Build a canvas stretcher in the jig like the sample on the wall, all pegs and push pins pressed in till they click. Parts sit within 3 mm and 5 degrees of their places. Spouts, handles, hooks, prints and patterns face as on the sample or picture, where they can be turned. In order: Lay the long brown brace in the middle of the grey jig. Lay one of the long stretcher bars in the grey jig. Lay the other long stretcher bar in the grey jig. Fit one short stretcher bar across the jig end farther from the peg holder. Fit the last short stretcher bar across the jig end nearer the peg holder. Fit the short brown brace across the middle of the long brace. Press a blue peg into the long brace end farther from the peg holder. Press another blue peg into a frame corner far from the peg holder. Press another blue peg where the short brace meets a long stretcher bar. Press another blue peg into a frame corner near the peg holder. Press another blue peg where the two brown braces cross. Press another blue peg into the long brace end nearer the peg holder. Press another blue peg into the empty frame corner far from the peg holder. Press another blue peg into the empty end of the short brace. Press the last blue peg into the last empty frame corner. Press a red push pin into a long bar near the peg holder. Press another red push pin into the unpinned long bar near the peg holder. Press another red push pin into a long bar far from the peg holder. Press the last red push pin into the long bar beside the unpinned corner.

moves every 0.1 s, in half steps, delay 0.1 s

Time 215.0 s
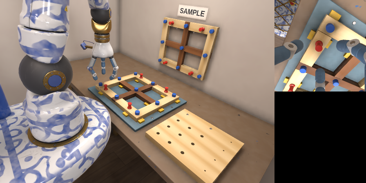C531 R469579419500600501575500566063t500460647i534520647m466519647e462464359

R484428522
R490458512
hold
hold
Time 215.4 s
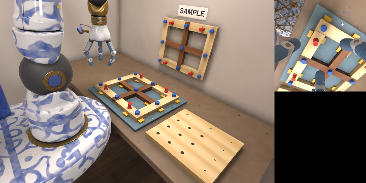C531 R466566423500600500575500566069t500457646i537521647m463521647e456462353

hold
hold
hold
hold
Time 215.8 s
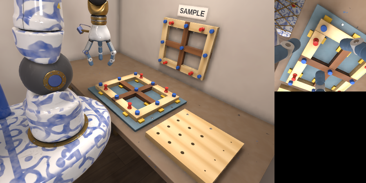C531 R466566423500600500575500566069t500457646i537521647m463521647e456462353

hold
hold
hold
